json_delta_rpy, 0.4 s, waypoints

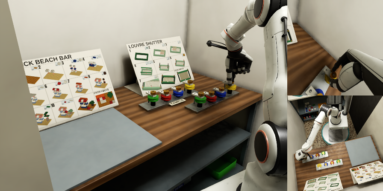R 632 -452 911, 1 -1 -100, 36 -93 2, 16, tips 17 39 177, 26 91 179, 9 63 98, -14 60 88, -31 57 80. Base. Camera -155 471 1330, 81 -41 -41, -45 -89 -1

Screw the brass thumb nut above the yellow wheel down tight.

{"arm": {"position": {"x": -0.2, "y": -0.3, "z": -0.2}, "grip": 0.00, "thumb": {"thumb_x": -10.7, "thumb_y": 14.6, "thumb_z": -0.8}, "index": {"index_x": 11.7, "index_y": -13.8, "index_z": -1.3}, "middle": {"middle_x": 0.0, "middle_y": -0.1, "middle_z": 0.0}, "ring": {"ring_x": -0.1, "ring_y": 0.0, "ring_z": -0.3}, "little": {"little_x": 0.5, "little_y": 0.0, "little_z": -0.3}}, "base": {"forward": -0.1, "left": -0.2, "turn_left": 0.0}}
